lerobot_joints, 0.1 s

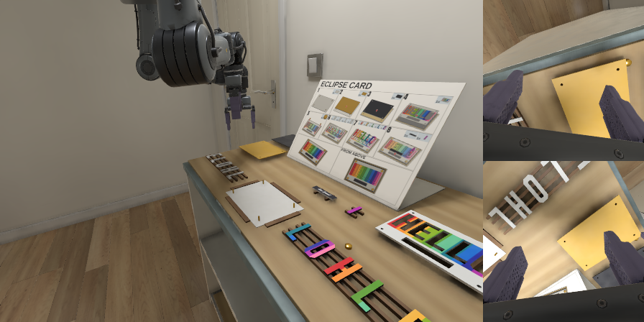R joints -8 18 -58 121 13 -99 71, 206 -16 200, 2 4 -100, 41 91 4, 94. L joints -18 9 -17 106 -41 -86 -54, 271 131 108, 0 0 -100, 91 -40 0, 94. Torso joints 757. Base. Camera -69 -782 348, 31 87 -38, 93 -37 -8
{"right_j1.pos": -8.4, "right_j2.pos": 18.0, "right_j3.pos": -58.4, "right_j4.pos": 120.6, "right_j5.pos": 13.5, "right_j6.pos": -98.6, "right_j7.pos": 70.9, "right_grip.pos": 100, "left_j1.pos": -17.6, "left_j2.pos": 8.7, "left_j3.pos": -17.2, "left_j4.pos": 106.0, "left_j5.pos": -41.1, "left_j6.pos": -85.6, "left_j7.pos": -53.8, "left_grip.pos": 100, "t1.pos": 757.2, "forward.pos": 0.0, "left.pos": 0.0, "turn_left.pos": 0.0}

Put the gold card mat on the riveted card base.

{"right_j1.pos": -8.5, "right_j2.pos": 17.9, "right_j3.pos": -58.3, "right_j4.pos": 120.6, "right_j5.pos": 13.5, "right_j6.pos": -98.6, "right_j7.pos": 70.8, "right_grip.pos": 100, "left_j1.pos": -17.6, "left_j2.pos": 8.9, "left_j3.pos": -17.3, "left_j4.pos": 106.0, "left_j5.pos": -41.1, "left_j6.pos": -85.7, "left_j7.pos": -53.8, "left_grip.pos": 100, "t1.pos": 757.2, "forward.pos": 25.1, "left.pos": -28.2, "turn_left.pos": 6.1}
